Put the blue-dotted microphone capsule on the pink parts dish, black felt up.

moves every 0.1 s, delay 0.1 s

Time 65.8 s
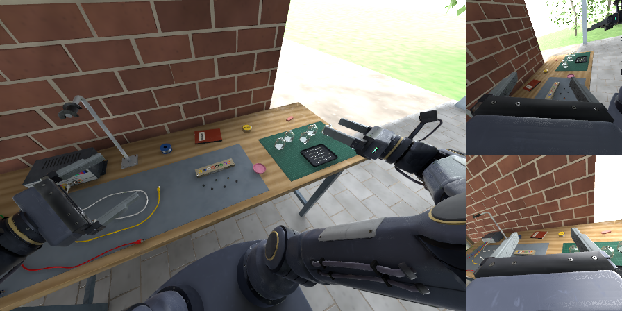C548 R574571345434507575575521563110e557536255 L438571299560507580572538443110e435548183

hold
R494501500500500499500
R485504501499499498500
R471508501497498496500
R458512501496498494489
R449515501495497492500
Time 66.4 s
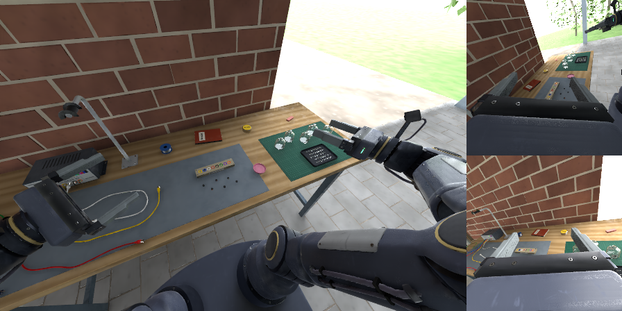C548 R568573345434510574574520564110e556536251 L438571299560507580572538443110e435548183

R446517502494496490476
R445520502493495488500
R447520501492495487463
R447521501491494486500
R446522502491494486478
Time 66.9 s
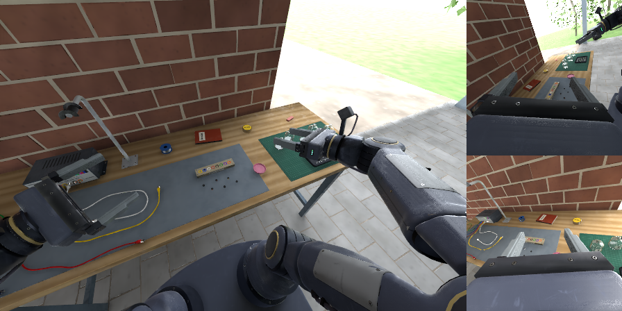C548 R537584346432534565572512568074e550539239 L438571299560507580572538443110e435548183

R447523502491494486500
R448525502491494485487e495496509
R449526502491494485500e495493516
R451527502492494486487
R451529503492494486500
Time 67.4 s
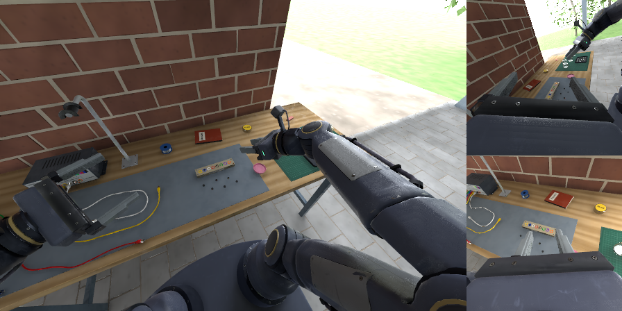C548 R509597347439561551567505574039e548538242 L438571299560507580572538443110e435548183

R452531503491495487485e505490541
R460528503493496489500e511492544
R471521503495497493500e511496538
R478517502497498495500e505497533
R480516502497498496500e497498528
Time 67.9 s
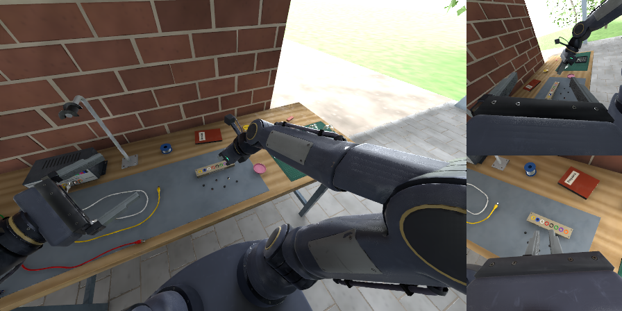C548 R488611348450578538561501579019e551533261 L438571299560507580572538443110e435548183

R481517502497498496500e486497524
R482520503497498496500e473498518
R482522503498498496500e462498514
R482524503498498496500e459500512
R484526503498499497500e465502515
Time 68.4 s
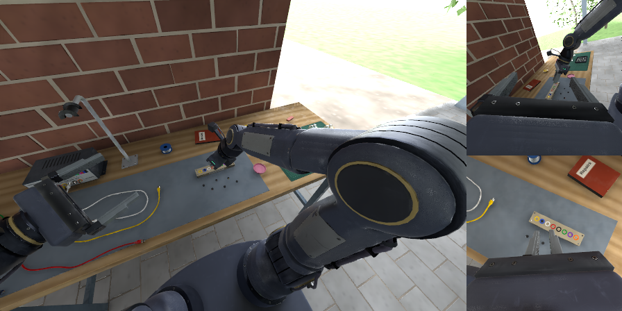C548 R479621350455583533559500581019e540532272 L438571299559507580572538443110e435548183

R488525503e476503518
R493519503499499500500
R497511502500499500500
hold
R501500499
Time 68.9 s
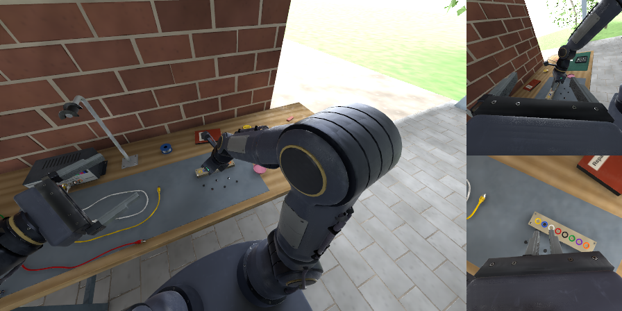C548 R474633351457585530557500582019e528533280 L438571299560507580572538443110e435548183

hold
hold
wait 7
R496502503
R491506507
R486510510
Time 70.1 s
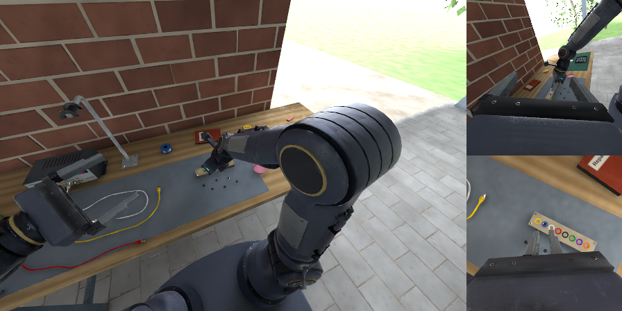C548 R473633352457585530557500582019e527533281 L438571299560507580572538443110e435548183

R485513511e476507513
R488514509500500501500e476508510
R493513506e481507508
R497509503e488504505
R499505501500500500497e493502502 L501499499
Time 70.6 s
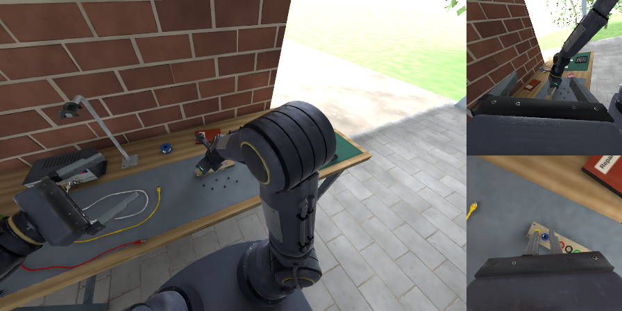C548 R467639357457585530558500582019e516537286 L439571299560507580572538443110e435548183

R500503499e495501500
R501502499e496501499
R501501499500500500497e497501499
Re499500499
R501500499500500500497
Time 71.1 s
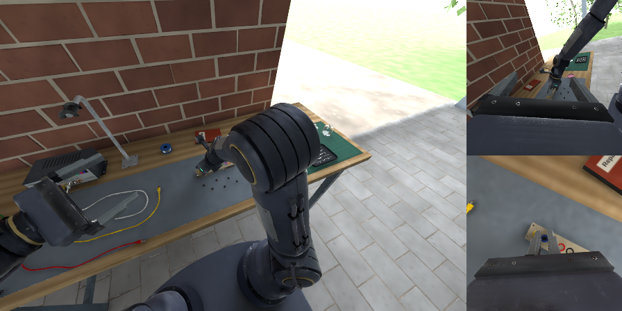C548 R466641357457585530558500582013e513538287 L438571299560507580572538443110e435548183

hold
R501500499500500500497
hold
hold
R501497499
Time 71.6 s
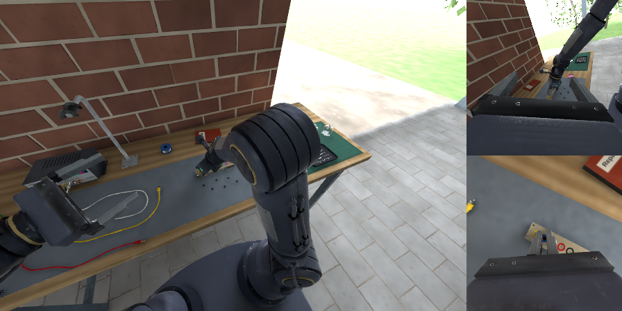C548 R466641357457585531558500582008e513538286 L438571299560507580572538443110e435548183

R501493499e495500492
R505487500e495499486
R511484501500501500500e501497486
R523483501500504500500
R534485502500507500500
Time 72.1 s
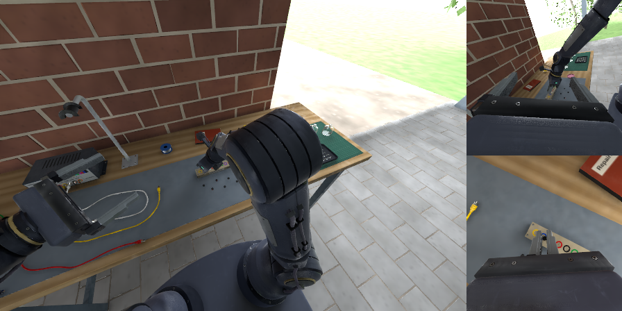C548 R468637357457585531558500581009e513537282 L438571299560507580572538443110e435548183

R543488503500511500500
R549492504500514500500
R553495504500516500500
R553498504500516500500
R553501504500517500500e515497493
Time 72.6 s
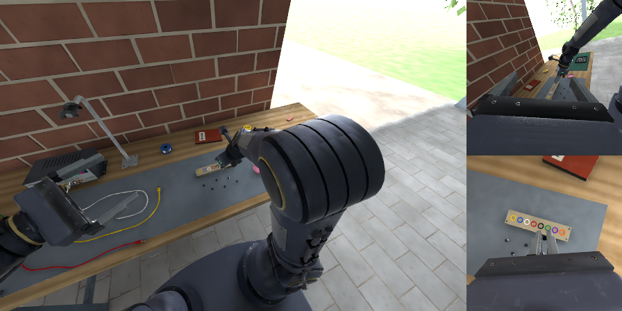C548 R491631359464585539574501568009e522534275 L438571299560507580572538443110e435548183

R552503504500517500500e515498497
R553507503500516499500e512498501
R549509503500514499500
R542511503500512499500
R532512502500508500500
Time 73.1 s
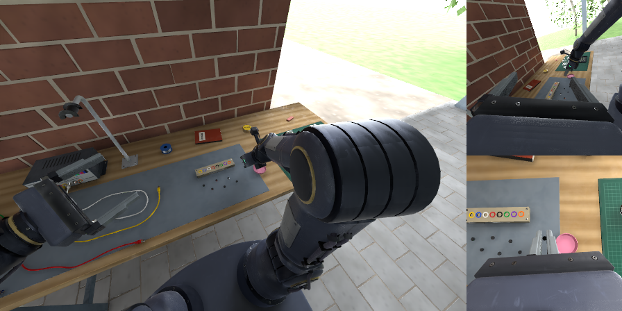C548 R518634361476585548590501544009e530533274 L438571299560507580572538443110e435548183

R522511501500505500500
R513509500
R505504500500501499500
hold
hold
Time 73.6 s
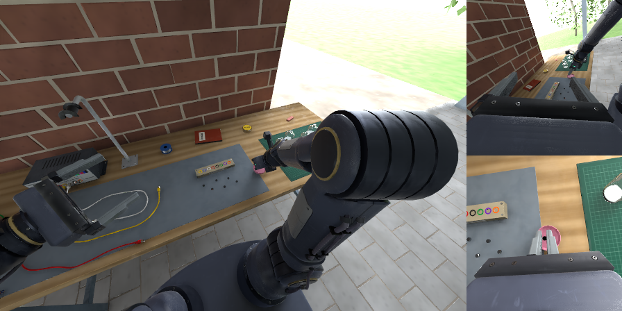C548 R528639361480585549593501536009e536533279 L438571299560507580572538443110e435548183

hold
R502504500
R504508501500501500500
R505510502
R504510501500501500500
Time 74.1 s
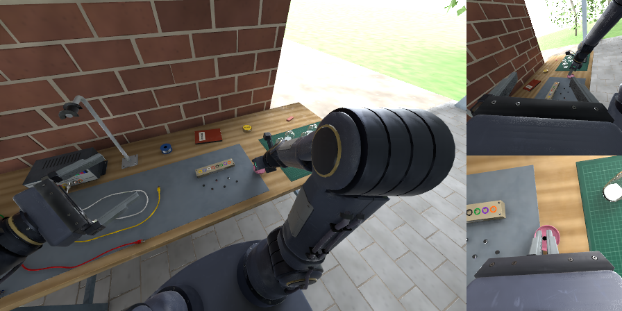C548 R529641362481585549594500535009e538533281 L438571299560507580572538443110e435548183

R503507500500501500500
R501504500
R500503499
R500503499
hold
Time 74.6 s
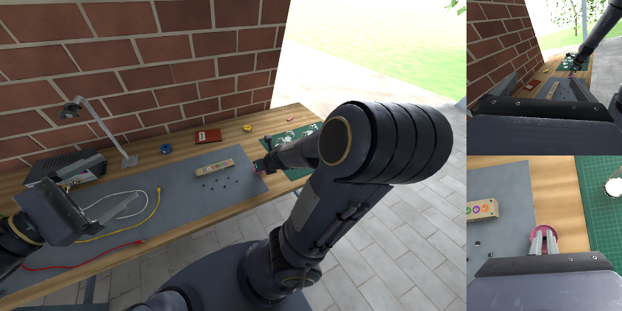C548 R530644362482585550594500534009e542533284 L438571299560507580572538443110e435548183

hold
R500501499500500500508
hold
hold
hold
hold
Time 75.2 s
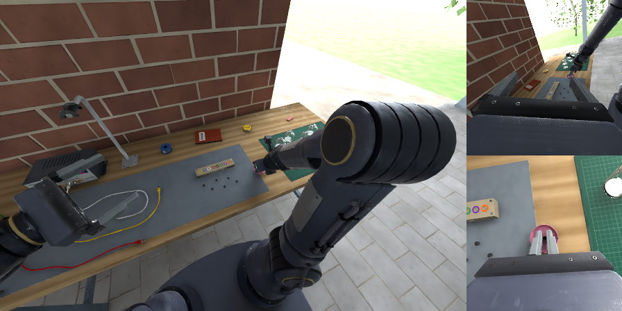C548 R530644363482585550594500534009e543533284 L438571299560507580572538443110e435548183

hold
hold
R500495499
R500488499500500500508
R500477500
R500468500500500500525
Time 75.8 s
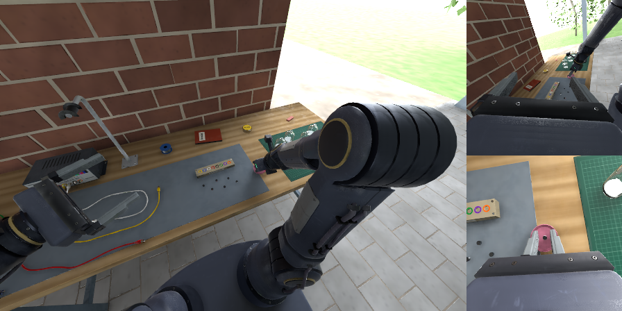C548 R530642362482585550594500534025e540533282 L438571299560507580572538443110e435548183

R500461500
R500462500500500500522
R501471500
R501480500
R501491500
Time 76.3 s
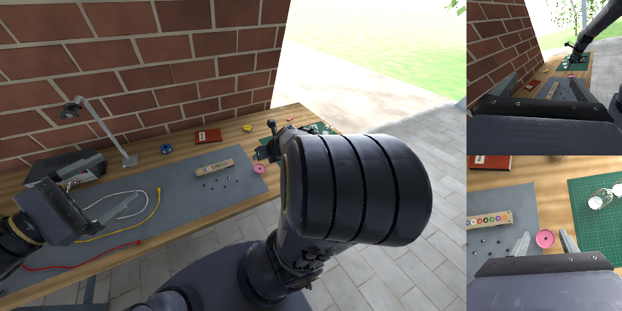C548 R530626362482585550594500534061e524533269 L438571299560507580572538443110e435548183

R500497500
hold
hold
hold
hold
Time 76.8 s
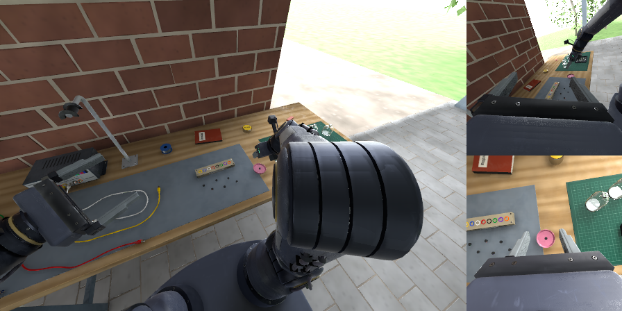C548 R530622362482585550594500534061e522534268 L438571299560507580572538443110e435548183

hold
hold
hold
hold
hold
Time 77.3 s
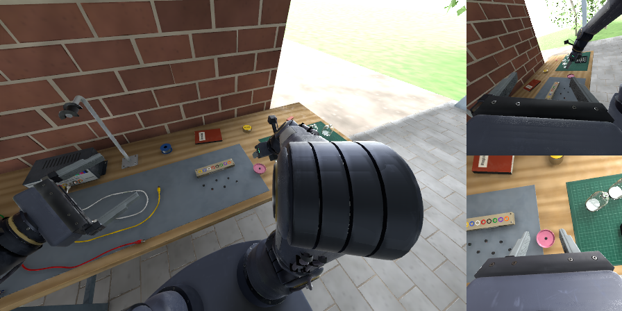C548 R530622362482585550594500534061e522534268 L438571299560507580572538443110e435548183

done
